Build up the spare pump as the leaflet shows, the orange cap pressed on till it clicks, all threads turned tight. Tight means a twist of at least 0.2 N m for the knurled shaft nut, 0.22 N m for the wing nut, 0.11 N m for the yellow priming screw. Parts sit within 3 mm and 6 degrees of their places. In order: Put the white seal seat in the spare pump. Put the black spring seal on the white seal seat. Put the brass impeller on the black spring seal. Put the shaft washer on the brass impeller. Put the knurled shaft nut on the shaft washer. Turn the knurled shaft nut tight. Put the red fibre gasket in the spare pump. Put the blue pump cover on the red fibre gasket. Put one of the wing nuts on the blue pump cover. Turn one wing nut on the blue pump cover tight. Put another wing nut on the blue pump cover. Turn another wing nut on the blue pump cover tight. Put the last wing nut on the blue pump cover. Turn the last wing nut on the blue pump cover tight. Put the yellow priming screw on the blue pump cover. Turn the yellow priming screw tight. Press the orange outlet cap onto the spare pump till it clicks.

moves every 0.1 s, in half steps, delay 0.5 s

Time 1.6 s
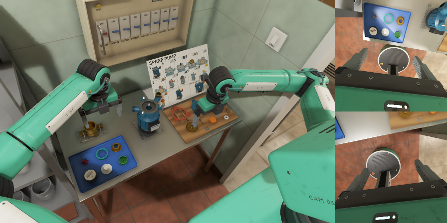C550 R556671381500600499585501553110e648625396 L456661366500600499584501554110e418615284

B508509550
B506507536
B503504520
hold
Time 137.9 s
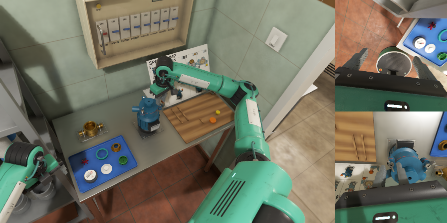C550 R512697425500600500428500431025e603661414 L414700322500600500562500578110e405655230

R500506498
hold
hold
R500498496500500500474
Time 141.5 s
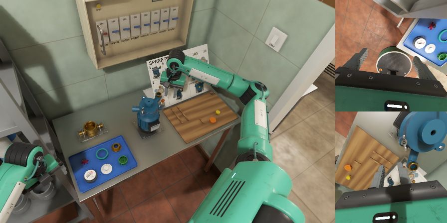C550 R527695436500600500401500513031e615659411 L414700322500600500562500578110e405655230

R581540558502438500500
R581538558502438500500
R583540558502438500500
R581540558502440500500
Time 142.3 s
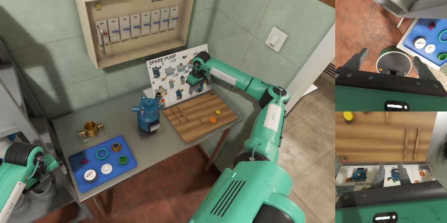C550 R560713463500600500428500431031e633656403 L414700322500600500562500578110e405655230

R579540558502438498500e471514515
R574540556502442500500
R561542542500452500500
R541540528502466500500
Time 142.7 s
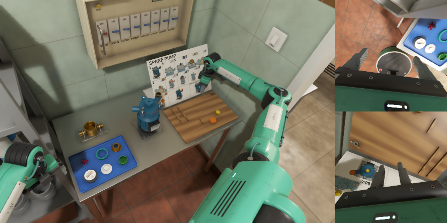C550 R577722477499600500465500406031e634657402 L414700322500600500562500578110e405655230

R517526512502482500500
R506510501
hold
hold
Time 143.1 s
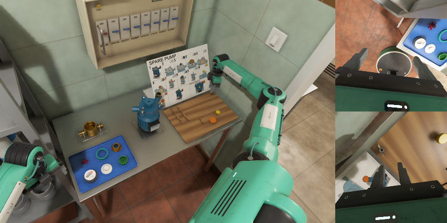C550 R594732490500600500508500400031e629660404 L414700322500600500562500578110e405655230

R500498498
hold
R498500498
R498510498500498500500
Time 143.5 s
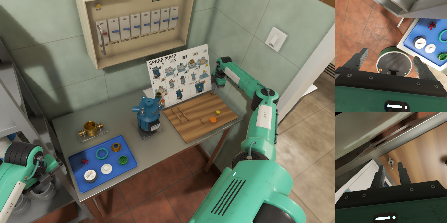C550 R600738494499600500524500403031e626663406 L414700322500600500562500578110e405655230

R500524498
R500532498
R500532498
R500520498
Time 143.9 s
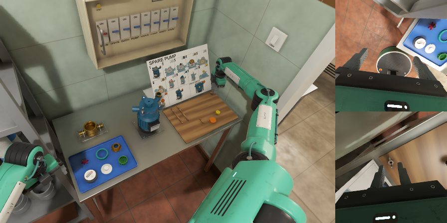C550 R600738494500600500524500403031e625663406 L414700322500600500562500578110e405655230

R500506496
R502498496
hold
R500498498500498500469
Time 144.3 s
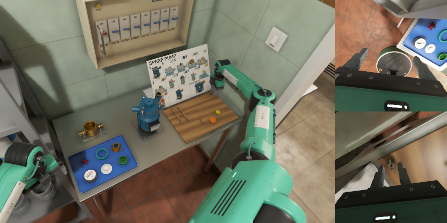C550 R599744494500600500525500403031e624665407 L414700322500600500562500578110e405655230

R500498498
hold
hold
hold
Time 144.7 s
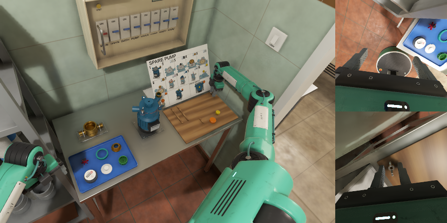C550 R599746494500600500525500403031e623666407 L414700322500600500562500578110e405655230

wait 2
R495474492
R485450488502496500500
R459440476502478500500
R436444465500458500500
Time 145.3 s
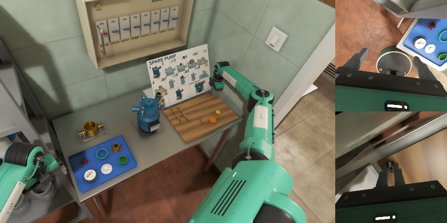C550 R599746494500600500525500403014e622667407 L414700322500600500562500578110e405655230

R419448456498446500500
R415450455500442500500
R411452453500442500500
R413450453500442500500
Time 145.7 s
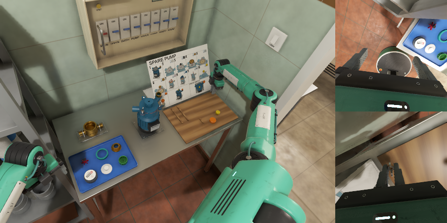C550 R597740493500600501528501404014e625664406 L414700322500600500562500578110e405655230

R412450451498442500500
R413450453498442500500
R413452453500442500500
R413452453500442500500
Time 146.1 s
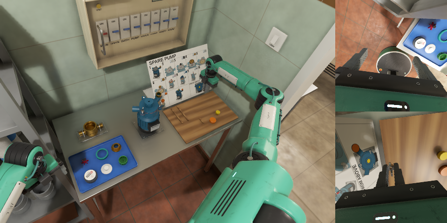C550 R580730484500600501563501422014e629660405 L414700322500600500562500578110e405655230

R412452451500444500500e462498518
R412450451500444500500
R413450453500442500500
R413452453500442500500
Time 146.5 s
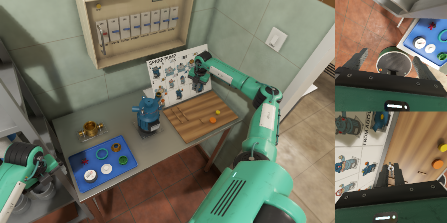C550 R562720474500600500590500456014e627659406 L414700322500600500562500578110e405655230

R413452453500442500500
R412452451500442500500
R410458451500442500500
R408464451500444500500
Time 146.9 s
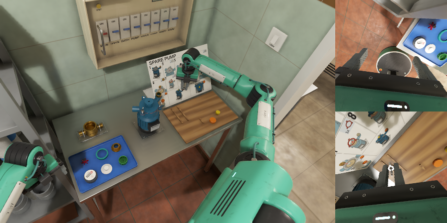C550 R543710464500600500600500496014e620659409 L414700322500600500562500578110e405655230

R406474450500444500500
R406478448500442500500
R406482448500442500500
R408486449500446500500
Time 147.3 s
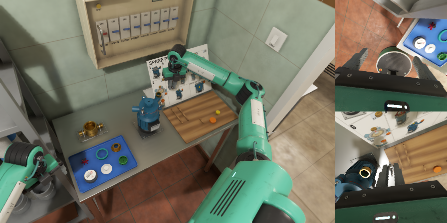C550 R525700454500600500592500539014e609659412 L414700322500600500562500578110e405655230

R427504460500458500500
R453520471500470500500
R478520486
R493508495500496502500
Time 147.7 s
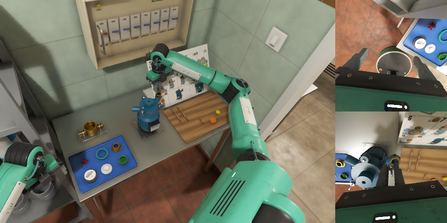C550 R505695444500600500568500573014e594660415 L414700322500600500562500578110e405655230

hold
R502498498
hold
hold
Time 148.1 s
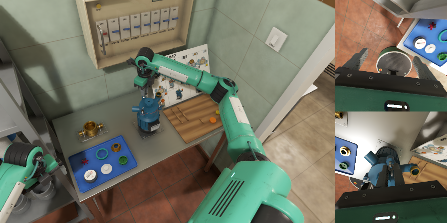C550 R491697437501600500545500589014e581660416 L414700322500600500562500578110e405655230

hold
hold
R502498496
R504498496
hold
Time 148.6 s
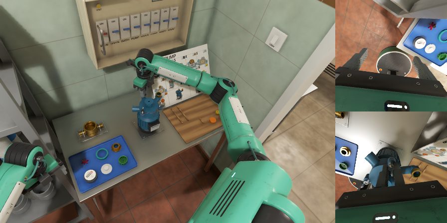C550 R491698437500600500544500590014e580661416 L414700322500600500562500578110e405655230

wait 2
R500504498
R500510500
R502512500
R502508498
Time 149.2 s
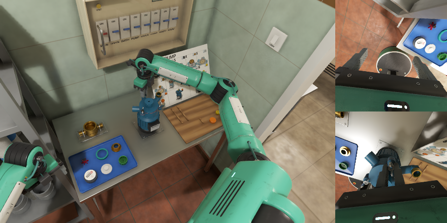C550 R491698436500600500544500590014e581661416 L414700322500600500562500578110e405655230

R500506496
R500504496
hold
hold
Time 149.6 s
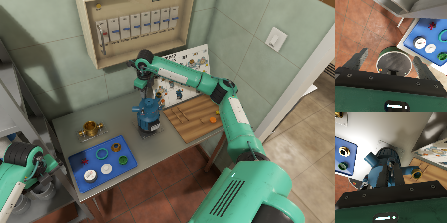C550 R491700437500600500544500590014e581662416 L414700322500600500562500578110e405655230

R500500496500542500500
R500500496500586500500
R500500496500606500500
R500500496500608500500e492498501
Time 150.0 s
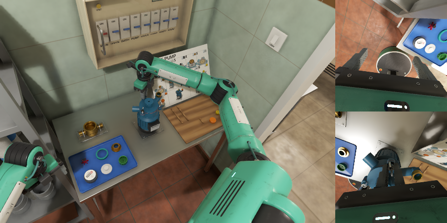C550 R491701437500600500544500590014e581662416 L414700322500600500562500578110e405655230

R500500496500606500500
R500500496500600500500
R500500496500570500500
R500500496500534500510
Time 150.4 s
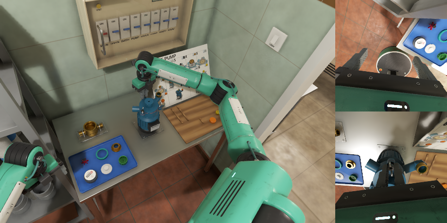C550 R491701437500600500575500566014e581663415 L414700322500600500562500578110e405655230

R500500496500512500508
hold
hold
R500494498
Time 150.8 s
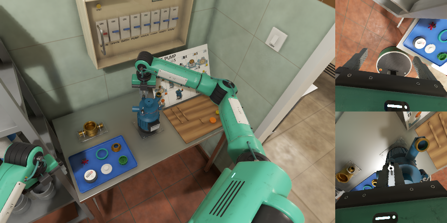C550 R491701437500600500600500498014e581663415 L414700322500600500562500578110e405655230

R496488500
R490482497500498500514
R488484477500486500500
R484490460500474500500
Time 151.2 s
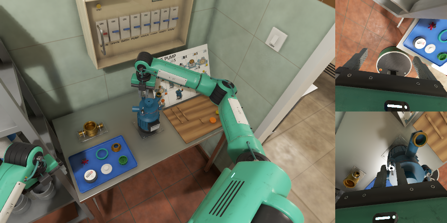C550 R491702436500600500599500489022e581663415 L414700322500600500562500578110e405655230

R478496462500468500500
R469498477500466500500
R468498499500466500500
R470500517500470500500
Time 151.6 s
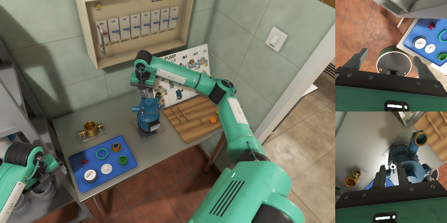C550 R489700436500600500600500491035e579663415 L414700322500600500562500578110e405655230

R480500536500482500500
R495498549
R515498547500498502500
R531498531
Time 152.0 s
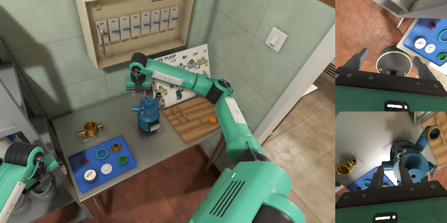C550 R484699430500600500599500514036e576662415 L414700322500600500562500578110e405655230

R543498507
R545498485
R536498464
R521498448
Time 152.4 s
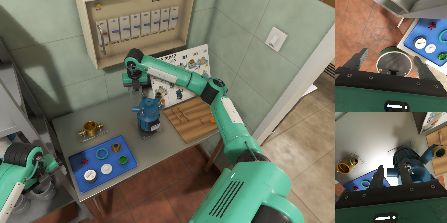C550 R481699438500600500597500525035e570661415 L414700322500600500562500578110e405655230

R500498444
R479498452
R463498476
R458498499
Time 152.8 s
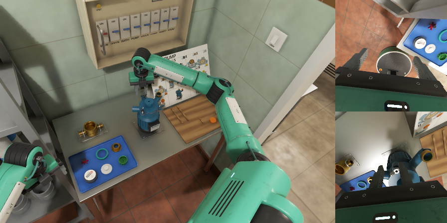C550 R488699439499600500597501526035e577661415 L414700322500600500562500578110e405655230

R462498524
R474498541
R495498549
R513498547
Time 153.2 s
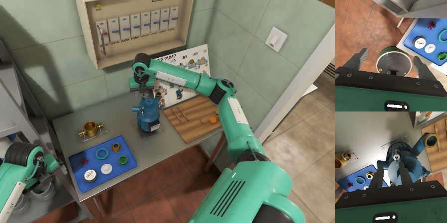C550 R488699430500600500597500526036e579662415 L414700322500600500562500578110e405655230

R531498531502500500500
R543498509
R542498481
R536498462
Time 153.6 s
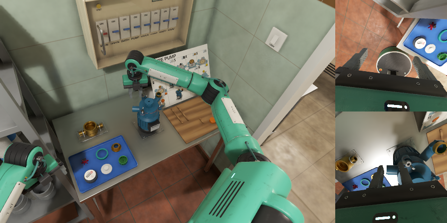C550 R481699436500600499597500526036e571662415 L414700322500600500562500578110e405655230

R519498448
R500498444
R477498456
R463498476
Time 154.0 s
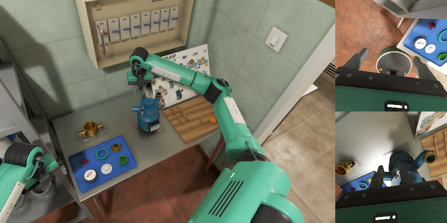C550 R487700441500600500597500526035e574661415 L414700322500600500562500578110e405655230

R458498502
R460498522
R476498541
R495498549
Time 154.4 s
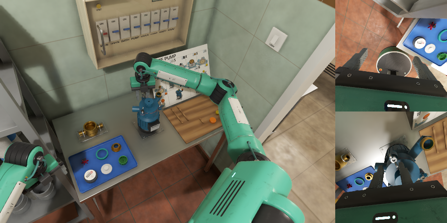C550 R489700431500600500597500526036e580662416 L414700322500600500562500578110e405655230

R515498547
R531498531
R543496507
R544496483
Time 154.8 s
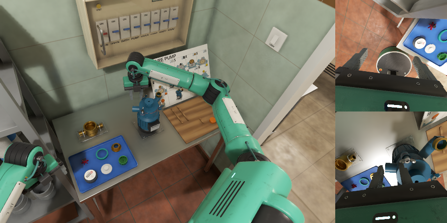C550 R481700433500600500597500526036e572662415 L414700322500600500562500578110e405655230

R534498462
R519498448
R498498444
R479498454
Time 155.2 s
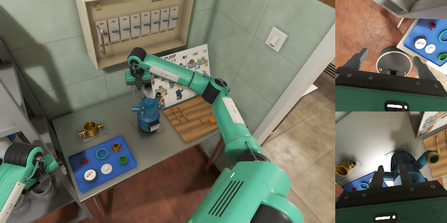C550 R484700441500600500597500526035e572661415 L414701322500600500562500578110e405655230

R461498476
R458498500
R462498524
R474498541
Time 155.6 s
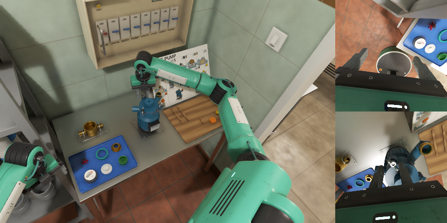C550 R490700434500600500597500526036e580662416 L414700322500600500562500578110e405655230

R495498549
R515498547
R533498531
R543498507
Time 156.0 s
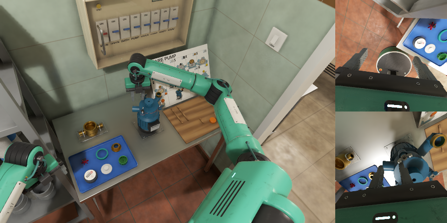C550 R483700431500600500597500526036e575663415 L414700322500600500562500578110e405655230

R538498480
R528496463
R515488468
R506480483500498500490
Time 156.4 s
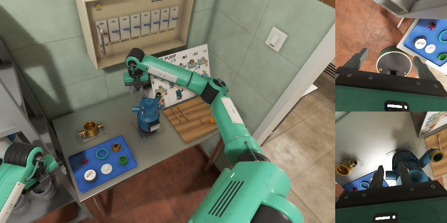C550 R482700440500600500597500526035e570662415 L414701322500600500562500578110e405655230

R507478491498484500500
R505482493498470500500
R506490497500464498500
R504500500500460498500
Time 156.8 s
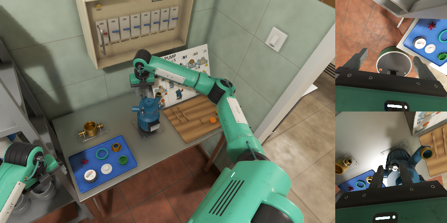C550 R489700437500600501597500526035e578662416 L414700322500600500562500578110e405655230

R502500500500448500500
R502498500500436500500
R502498498500428500500
R502498496500432500500
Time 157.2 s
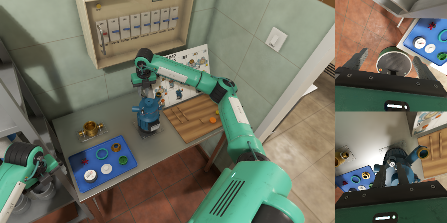C550 R491697436500600500592500539026e580661416 L414700321500600500562500578110e405655230

R502498498500456500500
hold
hold
hold
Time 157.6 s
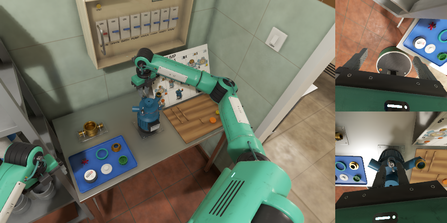C550 R491697437500600500569500573026e580660416 L414700322500600500562500578110e405655230

R500506496
R500514496
R500512496
R502504498
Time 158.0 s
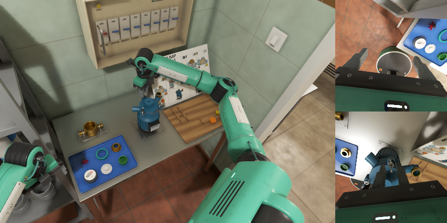C550 R491697437500600500547500588026e581660416 L414700322500600500562500578110e405655230

R502500498
hold
R500498498500500500474
hold
hold
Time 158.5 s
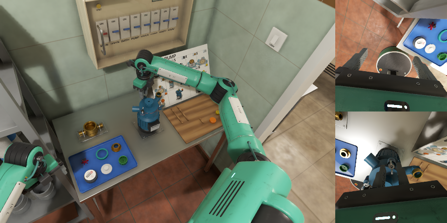C550 R491700437500600500547500588026e581661416 L414700322500600500562500578110e405655230

hold
R502498496502506500500
R502498496500540500500
R502498496500576500500
